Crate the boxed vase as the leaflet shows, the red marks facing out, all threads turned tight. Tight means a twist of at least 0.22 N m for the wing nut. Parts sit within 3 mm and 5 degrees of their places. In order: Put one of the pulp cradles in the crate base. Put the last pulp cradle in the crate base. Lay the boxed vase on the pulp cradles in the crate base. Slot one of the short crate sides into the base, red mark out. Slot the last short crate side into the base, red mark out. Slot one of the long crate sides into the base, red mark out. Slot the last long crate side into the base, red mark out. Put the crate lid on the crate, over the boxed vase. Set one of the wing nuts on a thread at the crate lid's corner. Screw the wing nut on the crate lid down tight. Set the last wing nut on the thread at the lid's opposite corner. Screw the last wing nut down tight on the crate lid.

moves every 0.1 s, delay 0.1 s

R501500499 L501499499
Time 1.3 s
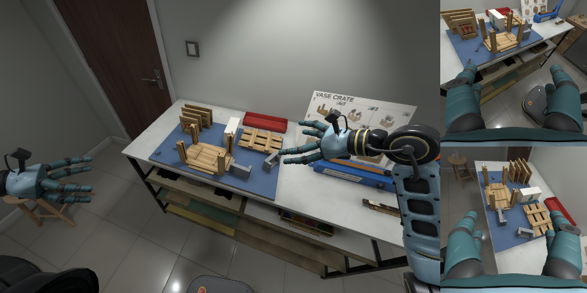C546 R561583333443556560561480577112t519434631i519566631m481566631r481434631e608603246 L410597309575550542554488417112t519566631i519434631m481434631r481566631e397595219

B501502499
B503508495
B506517489
R497499500 L497501500 B510525483
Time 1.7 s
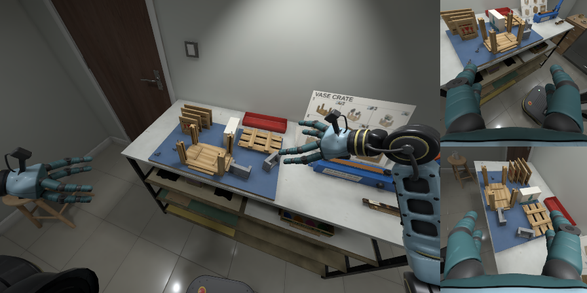C546 R561584334443556560561481577112t519434631i519566631m481566631r481434631e608603246 L409596309575551542555488417112t519566631i519434631m481434631r481566631e396595219

B514533478
B517540474
B519547470
B521552466
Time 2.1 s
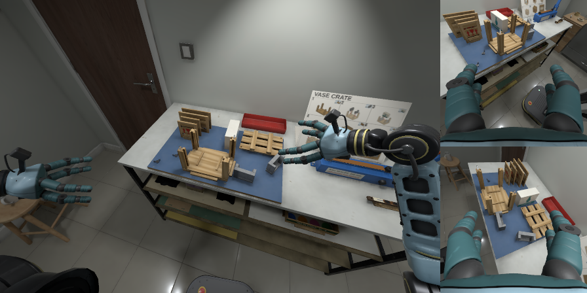C546 R561583334443556560561480577112t519434631i519566631m481566631r481434631e608603246 L409597309575550542555488417112t519566631i519434631m481434631r481566631e396595220

B523556463
B525560461
L500500500 B527562459
B528564458
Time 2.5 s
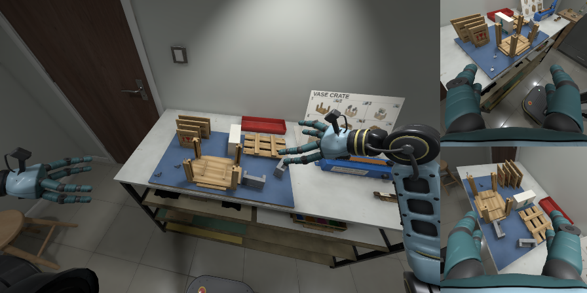C546 R561583334443556560561480577112t519434631i519566631m481566631r481434631e611603246 L409597309575550542554488417112t519566631i519434631m481434631r481566631e399595217

B527564458
B526563458
B526560459
B525558462
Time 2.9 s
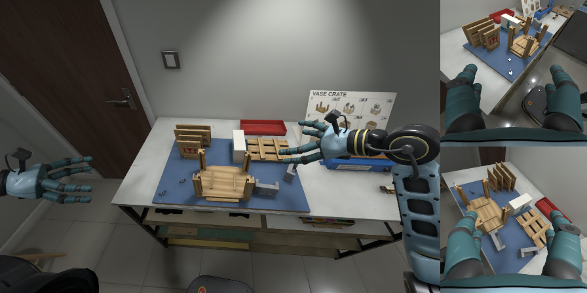C546 R561583334443556560561480577112t519434631i519566631m481566631r481434631e611603246 L410597309576550542554487417112t519566631i519434631m481434631r481566631e400595216

B523554465
B520549468
B517542472
B514536476
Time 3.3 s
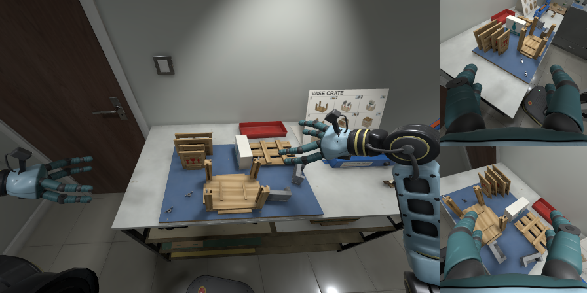C546 R561583333443557560561480577112t519434631i519566631m481566631r481434631e611603245 L410597309576550542554487417112t519566631i519434631m481434631r481566631e400595217

B512529481
B509521486
B505512492
hold
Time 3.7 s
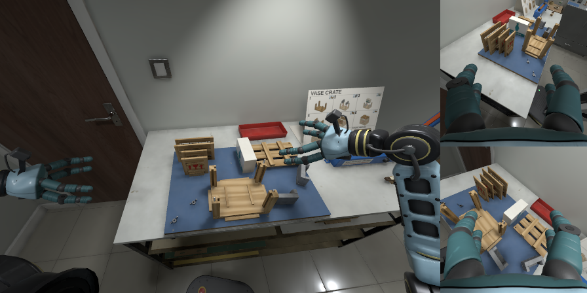C546 R562583333443557560561480577112t519434631i519566631m481566631r481434631e610603245 L410597309576550542554487417112t519566631i519434631m481434631r481566631e398595218

hold
hold
hold
hold
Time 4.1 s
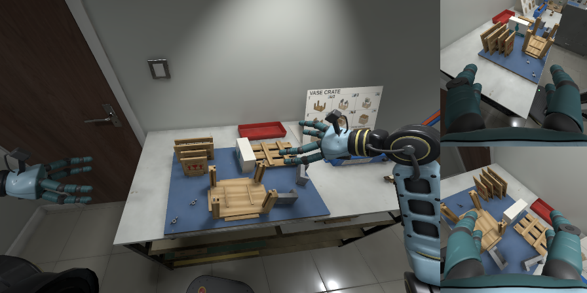C546 R561583333443556560561480577112t519434631i519566631m481566631r481434631e608603246 L409597309575550542554488417112t519566631i519434631m481434631r481566631e396595220

hold
hold
hold
hold
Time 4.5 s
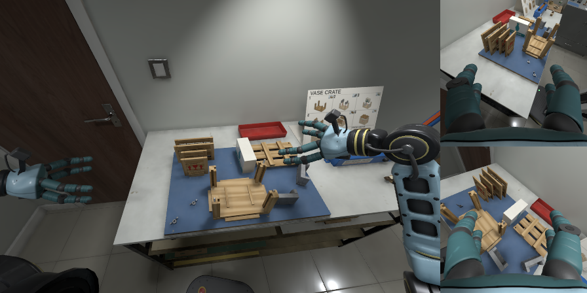C546 R561583333443556560561480577112t519434631i519566631m481566631r481434631e608603246 L410597309576550542554487417112t519566631i519434631m481434631r481566631e397595219

hold
hold
hold
R503507505495504501500t500508500i500492500m500492500r500508500
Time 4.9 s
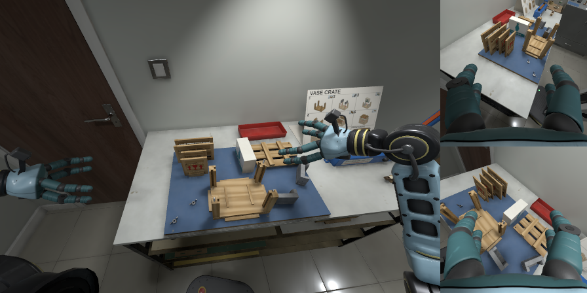C546 R561583334443556560561480577112t519434631i519566631m481566631r481434631e608603246 L410597309576550542554487417112t519566631i519434631m481434631r481566631e397595219

R507516511489509503500t500512500i500488500m500488500r500512500
R513526519481516504500t500511500
R516533524476521505500t500511499i500489499m500489499r500511499
R519536526473525504500t500511500i500489500m500489500r500511500e493494523
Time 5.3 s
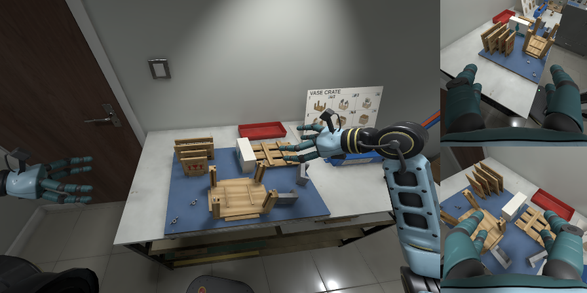C546 R564590338448563557570494571093t519446631i519555631m481555631r481445631e608603248 L410597309575550542554488417112t519566631i519434631m481434631r481566631e397595220

R521538525472527503500t500511500i500489500m500489500r500511500e491494524
R523538521473529501500t500512500i500488500m500488500r500512500e491493524
R524538517474530499500t500512500i500489500m500489500r500511500e491493522
R527539514476532497500t500512500i500489500m500489500r500511500e492493520
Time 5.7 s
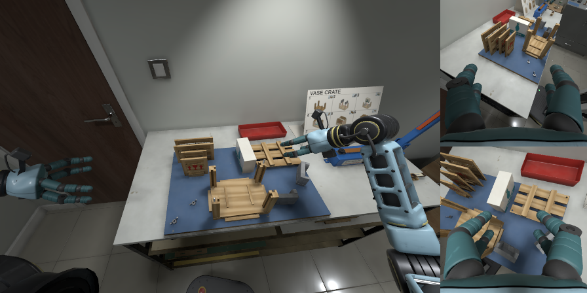C546 R571603347462579548589516544067t519459631i519542631m481542631r481458631e605600256 L410597309575550542555488417112t519566631i519434631m481434631r481566631e397595219

R530541511477532495500t500512500i500488500m500488500r500512500e491494518
R533543507479533492500t500511500i500488500m500488500r500512500
R535545504480533491500t500505500i500489500m500489500r500511500e496493513
R535545501483531490500t500504500i500494500m500494500r500506500e500492509
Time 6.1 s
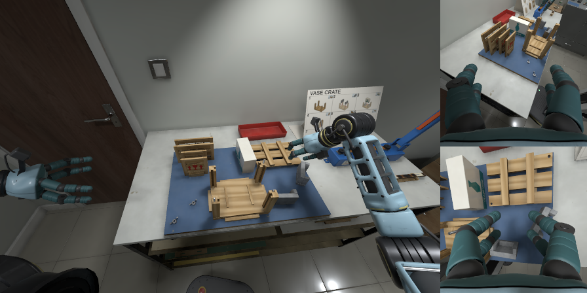C546 R581618350483592535599517504040t519473631i519530631m481530631r481470631e602598262 L410597309575550542555488417112t519566631i519434631m481434631r481566631e397595219

R533542499487528490500i500498499m500498499r500502499e504490507
R528534498491523490500t500507499i500492498m500492498r500508498e505491505
R522527497494517492500t500501500i500498500m500498500r500502500e503494504
R514516497497510495500t500504499i500492499m500492499r500508499
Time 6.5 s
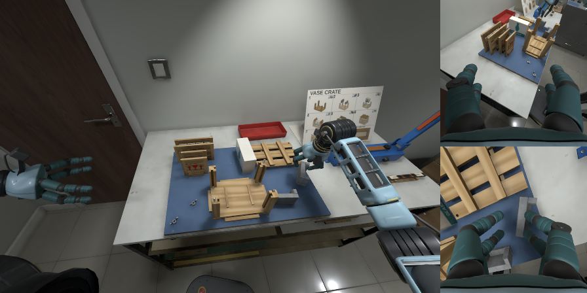C546 R592632351503597522596504471029t519478631i519523630m481523630r481477630e603595265 L409597309575550542554488417112t519566631i519434631m481434631r481566631e397595219

R507508498498505498500t500498501i500501501m500501501r500499501
R503503499t500498500
hold
Ri500502500m500502500r500498500
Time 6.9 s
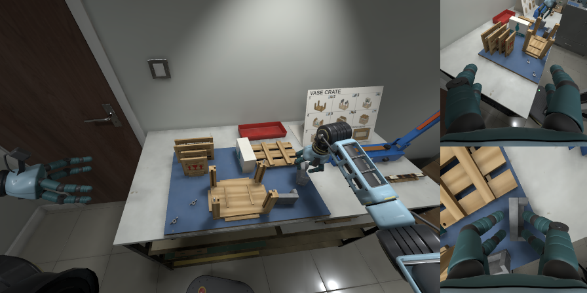C546 R595635350507598519593500464030t519476631i519523631m481523631r481477631e603595265 L409597309576550542554488417112t519566631i519434631m481434631r481566631e397595219

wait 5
R501499498
hold
hold
hold
R500509498
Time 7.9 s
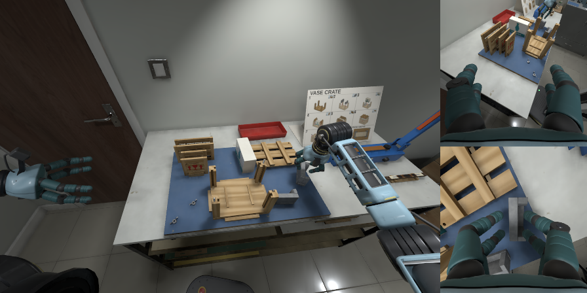C546 R595635350507598519593500464031t519476631i519523631m481523631r481477631e603595265 L409597309576550542554488417112t519566631i519434631m481434631r481566631e397595219

R500518498
R500523498
R501522499
R501514499
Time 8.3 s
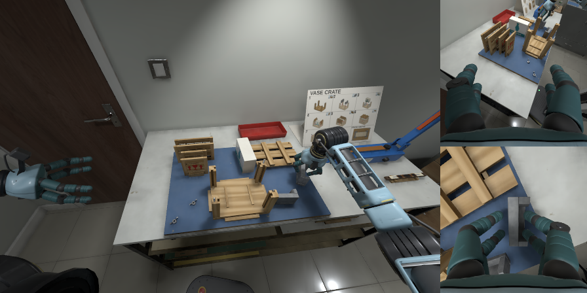C546 R595641350507598519593500464031t519476631i519523631m481523631r481477631e603596264 L409597309576550542554488417112t519566631i519434631m481434631r481566631e397595219

R501507499501500500500
hold
hold
hold
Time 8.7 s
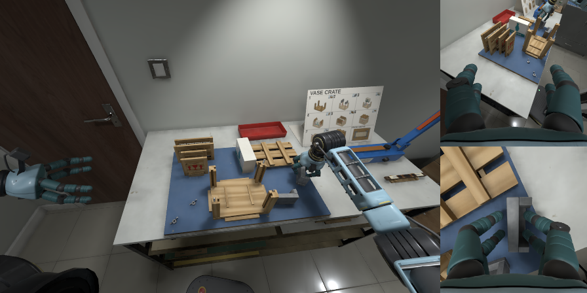C546 R595643350507598520593500464031t519476631i519523631m481523631r481477631e602597264 L409597309576550542554488417112t519566631i519434631m481434631r481566631e397595219

R500499499t500505500i500495500m500495500r500505500
hold
hold
Rt500505500i500495500m500495500r500505500
Rt500505500i500495500m500495500r500505500
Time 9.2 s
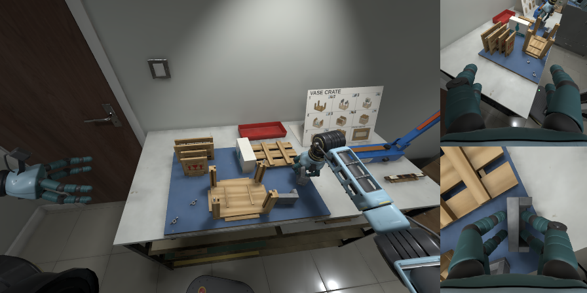C546 R595643350507598520593500464022t519481631i519519631m481519631r481481631e602597264 L409597309576550542554488417112t519566631i519434631m481434631r481566631e397595219

Ri500495500m500495500r500505500
Rt500505500i500495500m500495500r500505500
Rt500502499i500496499m500496499r500504499
Rt500506497i500490496m500490496r500510496
Rt500510496i500484493m500484493r500515493
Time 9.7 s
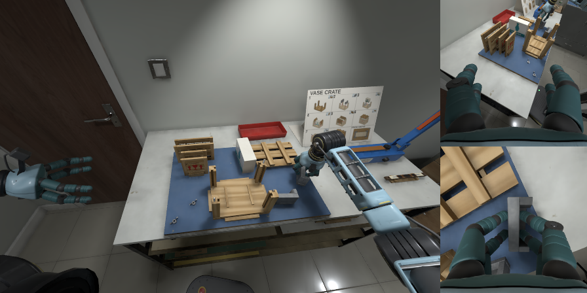C546 R595643350507598520593500464015t519485631i519516632m481516632r481485632e602597264 L410597309576550542554488417112t519566631i519434631m481434631r481566631e397595219

Rt500510496i500484493m500484493r500516493
hold
R501498499
R501497499
R500490499
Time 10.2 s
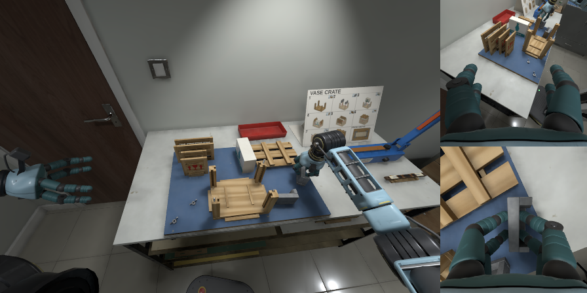C546 R595643350507598520593500464012t519486630i519514631m481514631r481486631e602597264 L409597309576550542554488417112t519566631i519434631m481434631r481566631e397595219

R500479498
R497464498
R493451497500499500500e508484508
R485442494500498500500e512477510
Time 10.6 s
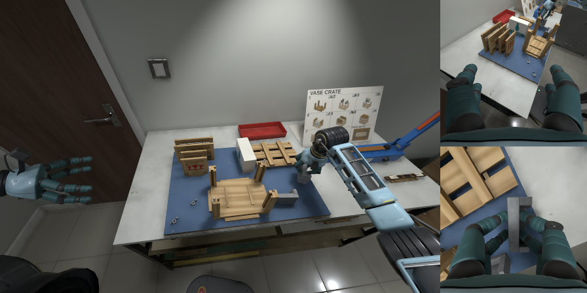C546 R595637350507598520593500464012t519486630i519514631m481514631r481486631e603595264 L409597309576550542554488417112t519566631i519434631m481434631r481566631e397595219

R476440491500496500500e512474511
R467443488500495500500e511471512
R459448486499494500500e509469513
R451456484499492500500e507468514
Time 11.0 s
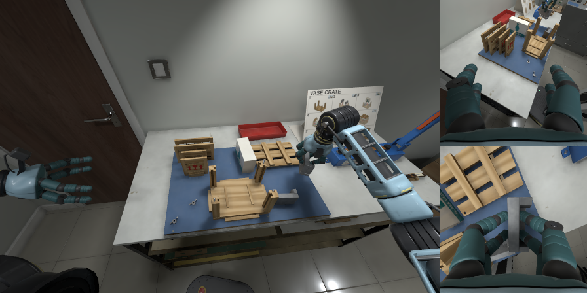C546 R586616347507598521595500469012t519486630i519514631m481514631r481486631e608585268 L409597309576550542554488417112t519566631i519434631m481434631r481566631e397595219

R446463482499492500500e503468516
R442471480499491501500e499469517
R439477479499491501500e495470518
R437483479499490501500e491471519
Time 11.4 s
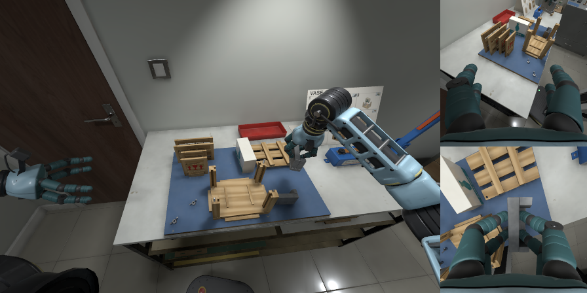C546 R570604342506598521597499477012t519486630i519514631m481514631r481486631e609577272 L410597309576550542554488417112t519566631i519434631m481434631r481566631e397595219

R436487478500490501500e485473521
R435491478499490501500e480477522
R434493478499490501500e476481522
R434495478499490501500e470483523
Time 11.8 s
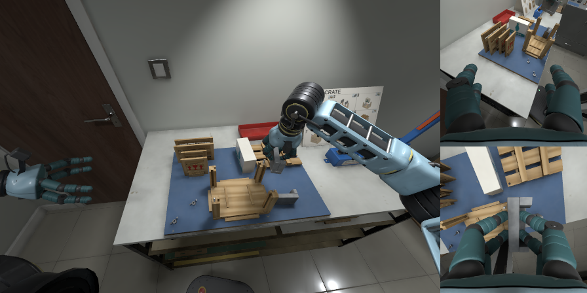C546 R545599334503598521599499489012t519486630i519514631m481514631r481486631e603566281 L410597309576550542554488417112t519566631i519434631m481434631r481566631e397595219

R434496478500490501500
R435498478500489501500
R435500478500489501500
R439503479500490501500
